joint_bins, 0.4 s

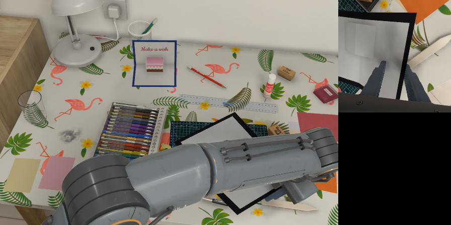R joints 22 30 81 17 72 -14, 744 -175 791, 6 27 -96, -23 -93 -28, 41. Torso joints 347. Camera 245 -326 1649, 45 45 -77, 70 -71 0

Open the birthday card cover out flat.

128 127 129 128 127 128 119 128
